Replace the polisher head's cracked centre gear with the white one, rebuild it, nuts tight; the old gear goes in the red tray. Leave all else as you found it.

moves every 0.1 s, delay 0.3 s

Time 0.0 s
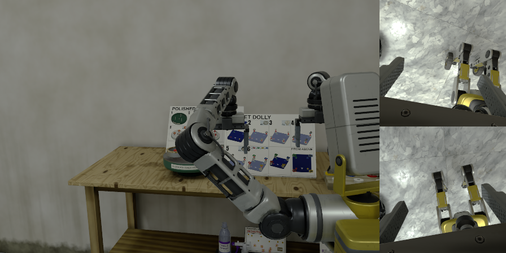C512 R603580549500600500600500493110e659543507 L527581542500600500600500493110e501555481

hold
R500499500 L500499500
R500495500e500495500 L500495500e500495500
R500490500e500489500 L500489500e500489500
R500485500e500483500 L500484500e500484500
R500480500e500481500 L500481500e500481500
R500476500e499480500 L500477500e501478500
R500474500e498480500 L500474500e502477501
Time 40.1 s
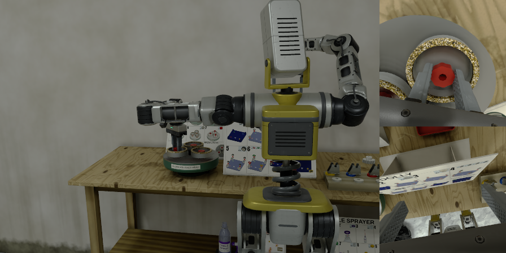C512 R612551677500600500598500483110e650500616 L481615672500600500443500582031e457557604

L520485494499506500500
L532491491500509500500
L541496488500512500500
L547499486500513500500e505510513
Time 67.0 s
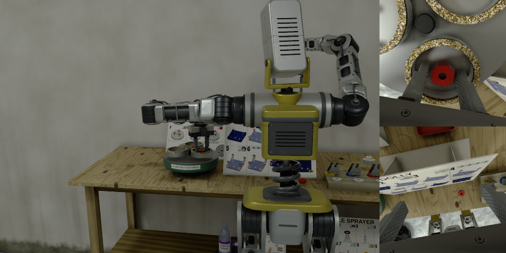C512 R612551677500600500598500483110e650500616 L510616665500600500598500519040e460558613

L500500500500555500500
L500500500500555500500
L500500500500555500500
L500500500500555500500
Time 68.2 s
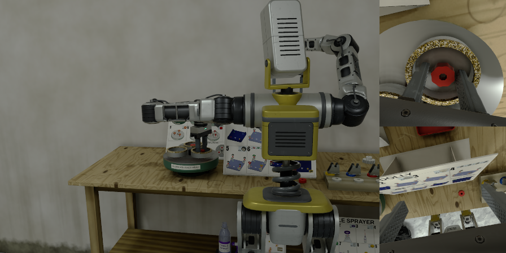C512 R612551677500600500598500483110e650500616 L510616665500600500433500426040e460557613

L500500500500552500500
L500500500500536500500
L500500500500519500500
hold
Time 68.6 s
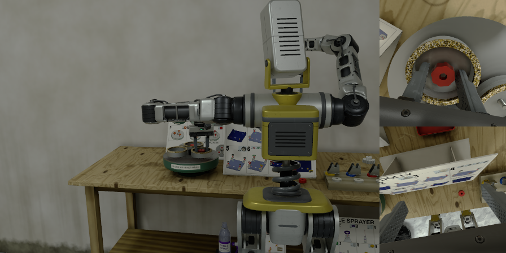C512 R612551677500600500598500483110e650500616 L510616665500600500401500490040e461558613

L500500500500502500500
hold
L500500500500500500460
hold
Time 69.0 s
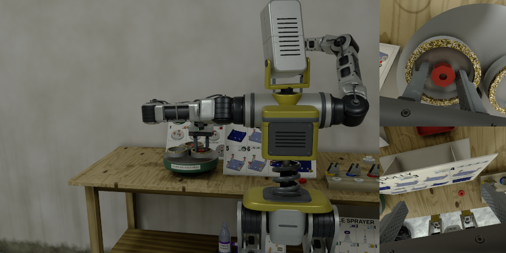C512 R612551677500600500598500483110e650500616 L510616665500600500403500526040e461558613

hold
hold
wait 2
L500500500500478500500
L500500500500456500500
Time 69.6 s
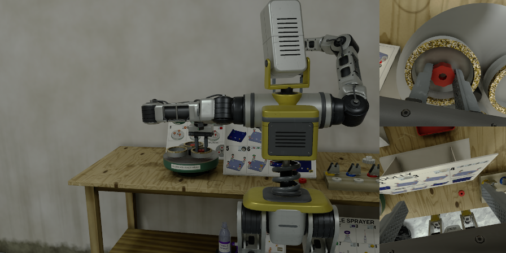C512 R612551677500600500598500483110e650500616 L510616665500600500403500526030e461558613

L500500500500448500500e500496501
L500499500500448500500
L500499500500448500500
L500499500500448500500
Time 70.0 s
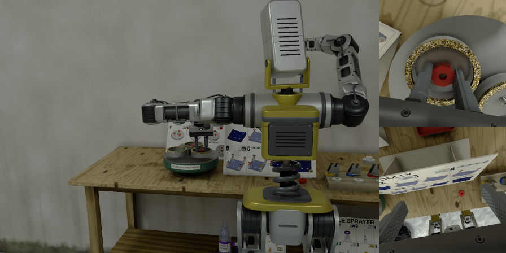C512 R612551677500600500598500483110e650500616 L510616665500600500401500484030e461558613

L500499500500448500500
L500499500500448500500
L500499500500448501500
L500499500500448501500
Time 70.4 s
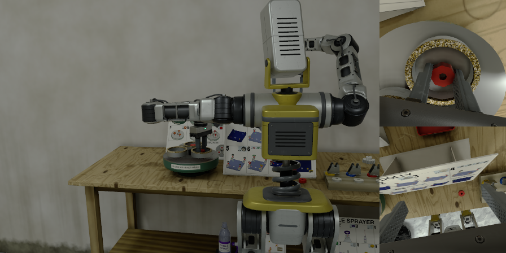C512 R612551677500600500598500483110e650500616 L510616665500600500442500419030e460557613

L500499500500448500500
L500499500500448500500
L500499500500448500500
L500498500500448500500
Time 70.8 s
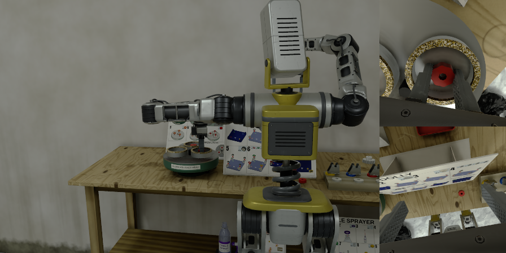C512 R612551677500600500598500483110e650500616 L510616665500600500516500401030e461558613

L500498500500448500500
L500498500500448500500
L500498500500448500500e500497501
L500498500500448500500
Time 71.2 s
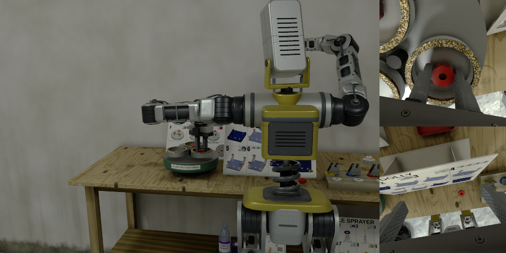C512 R612551677500600500598500483110e650500616 L510616665500600500581500442030e461558613

L500498500500448500500
L500498500500448500500
L500498500500448500500
L501498500500448500500
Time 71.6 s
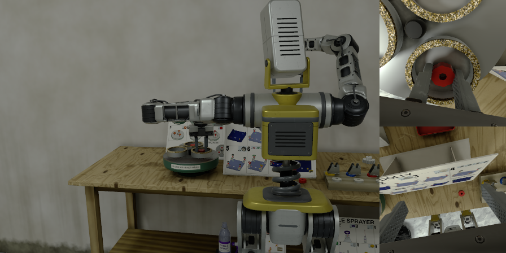C512 R612551677500600500598500483110e650500616 L510616665500600500599500517030e461558613

L501498500500448500500
L501497500500451500500
L500497500500465500500
L500500499500481500500
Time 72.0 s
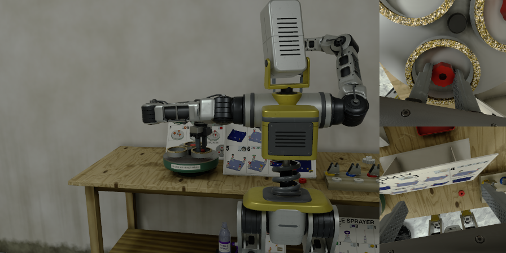C512 R612551677500600500598500483110e650500616 L510616665500600500558500582030e461558613

hold
hold
L500500500500500500500
hold
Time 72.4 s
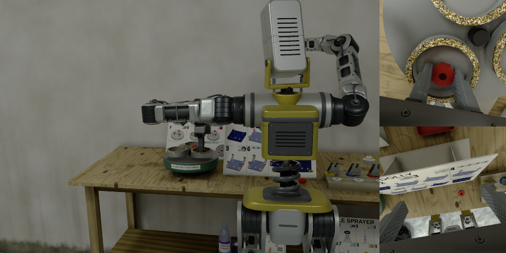C512 R612551677500600500598500483110e650500616 L510615665500600500517500599030e461558613

L500499500
L500495500
L500489500
L503484498500501500500
L508482496500503500500
L519486491500507500500e503497508
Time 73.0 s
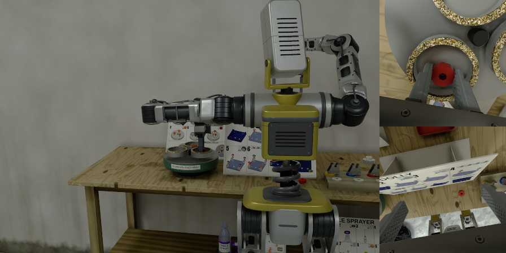C512 R612551677500600500598500483110e650500616 L510613665500600500516500599030e461558613

L529491485500510500500
L537498481500513500500
L543504478499515500500
L544509477499516500500
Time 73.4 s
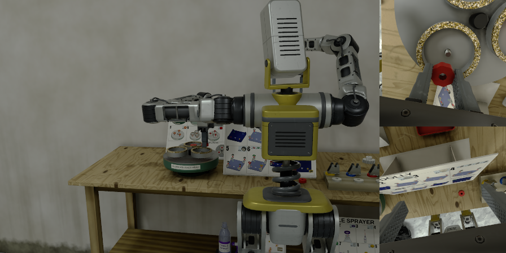C512 R612551677500600500598500483110e650500616 L516607662500600501524499597030e461557614

L544513477500516500500
L543516477500516500500
L543516478500516500500
L543517478500516499500e532515529
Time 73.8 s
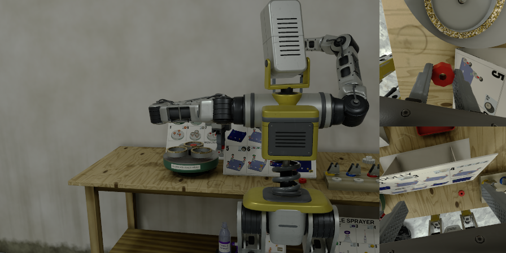C512 R612551677500600500598500483110e650500616 L534609653500600500545500589030e467560624

L543517478500516499500
L543516478500517500500
L543517478499516500500
L543517478499516499500
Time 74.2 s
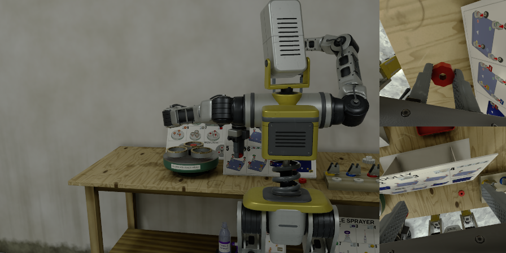C512 R612551677500600500598500483110e650500616 L553617642500600500566500576030e479567637

L542517478500516499500
L542517478500516500500
L543517477500516500500e551512509
L543516478500516499500
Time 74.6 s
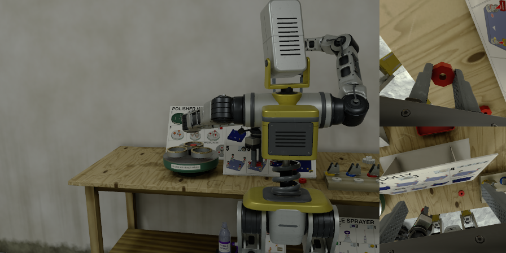C512 R612551677500600500598500483110e650500616 L572624633500600500582500557030e499576647

L542516478500516499500
L540518479500515499500
L536518481500514499500
L527517486500510500500
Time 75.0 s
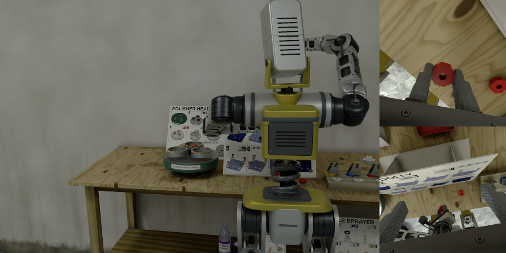C512 R612551677500600500598500483110e650499616 L591632623499600500594501535030e522582651

L516516491500506500500
L507512497
L502508500500501499500
hold
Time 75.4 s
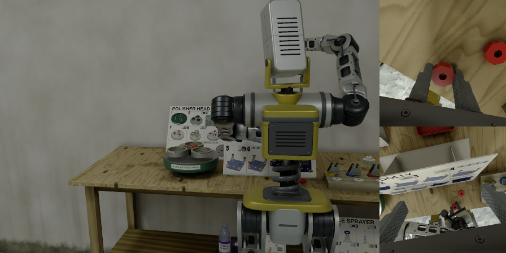C512 R612551677500600500598500483110e650499616 L604639615499600500598501518030e540587648

L499501500
hold
hold
L499501500500500500511
hold
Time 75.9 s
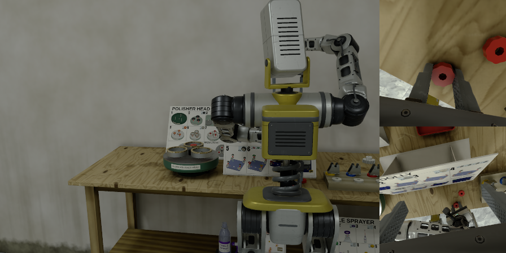C512 R612551677500600500598500483110e650499616 L606642615500600500599500516030e541588647

hold
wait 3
L500492500
L498484502
L492478506500502500500e494486509
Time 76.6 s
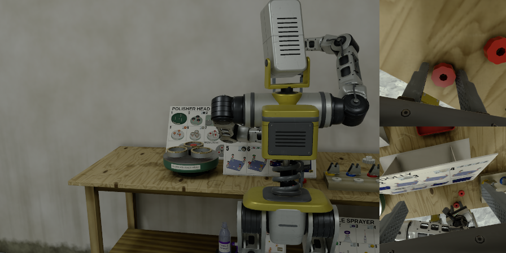C512 R612551677500600500598500483110e650499616 L605642615500600500599500516041e541588647

L484476512500505500500
L474478520500508501500
L465482526500509501500
L460484529499510500500
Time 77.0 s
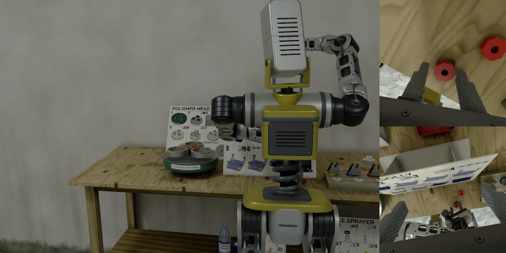C512 R612551677500600500598500483110e650500616 L605638615500600500599500515041e540585649

L459485530499510500500
L460486531500510500500
L460486530501510501500
L459485530500510501500
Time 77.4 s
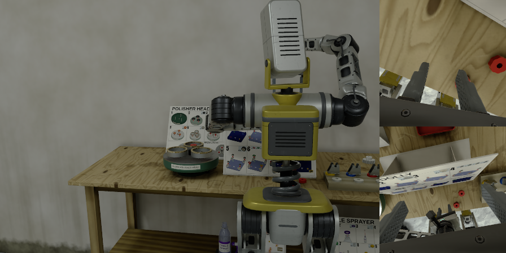C512 R612551677500600500598500483110e650500616 L590628626500600500600500501041e523577653

L459485530500510500500e455478485
L459485530500510500500
L459486530500510501500
L459486531500510501500
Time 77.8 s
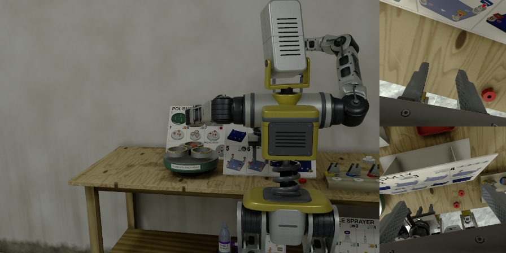C512 R612551677500600500598500483110e650500616 L572621640500600500599500486041e500569650

L459485531500510501500
L460485530500510500500
L459486530500510500500
L459487530500511501500
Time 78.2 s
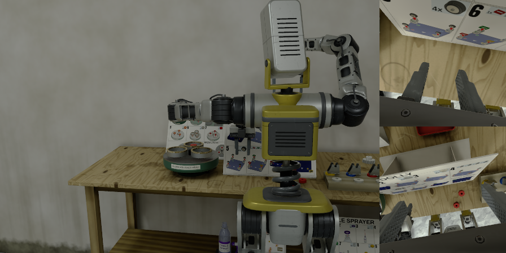C512 R612551677500600500598500483110e650500616 L554615654500600500596500471041e483562641

L459489531500511501500
L459492531501510500500
L458494531501510500500
L457496531500510501500e494493493
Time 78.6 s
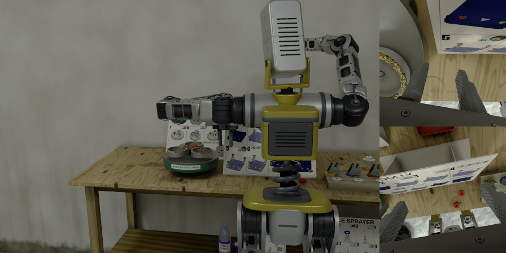C512 R612551677500600500598500483110e650500616 L536608667500600500590500457041e473558632

L458497531500510501500
L460499530500510500500
L464502527501510500500
L475506519501508501500
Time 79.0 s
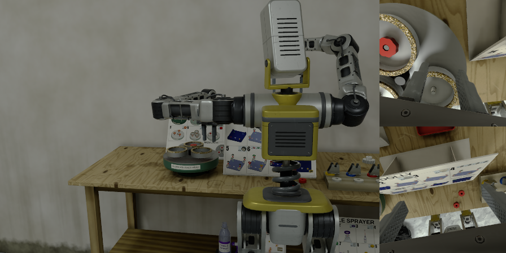C512 R612551677500600500598500483110e650500616 L518605681500600500583500444041e469556628

L485509512500506501500
L493507506
hold
hold
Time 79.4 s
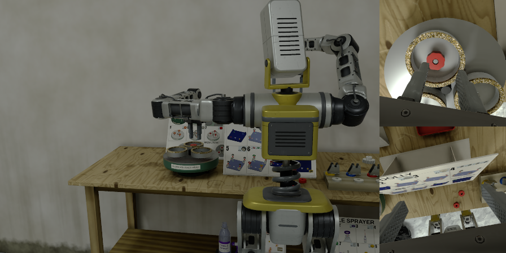C512 R612551677500600500598500483110e650500616 L503606692501600500575499434041e469555628

hold
hold
L501502500501499500500
L501506500501497500500
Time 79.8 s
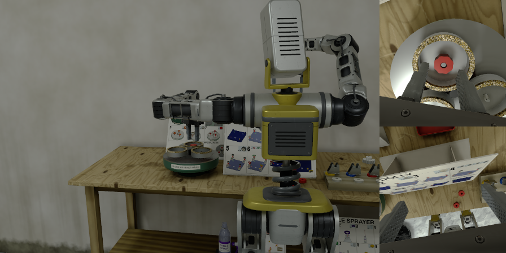C512 R612551677500600500598500483110e650500616 L501608694500600500572500431041e470556629

L500510500500495500500
L500513500500493500500
L500514499500493500500
L500513499500493500500
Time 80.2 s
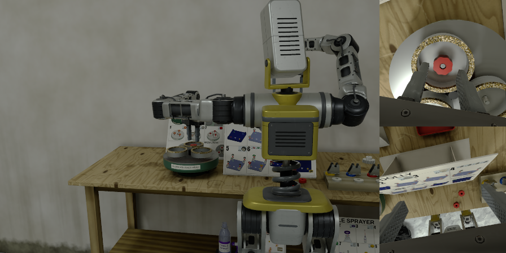C512 R612551677500600500598500483110e650500616 L501609694500600500574500432041e470556628

L500510500500494500500
L501507501500496500500
L501504500500498500500
hold
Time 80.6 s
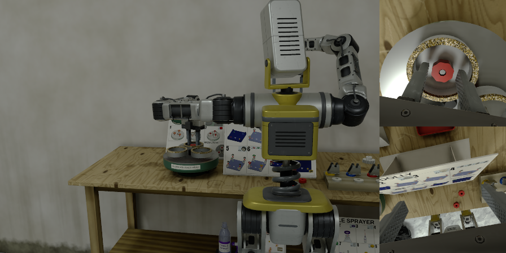C512 R612551677500600500598500483110e650500616 L501615693500600500580500440041e470558628

hold
hold
L500500500500500500460
hold
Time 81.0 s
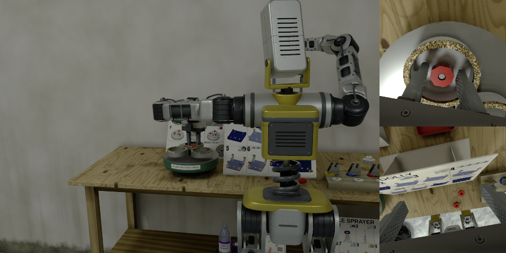C512 R612551677500600500598500483110e650500616 L501617694500600500583500444041e470559628

hold
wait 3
L500500500500477500500
L500500500500454500500
L500500500500446500500e500498500
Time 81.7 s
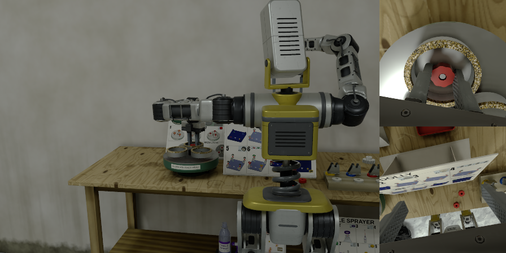C512 R612551677500600500598500483110e650500616 L501617694500600500583501444030e470559628

L500500500500445500500
L501500500500445500500
L501500500500445500500
L501500500500445500500
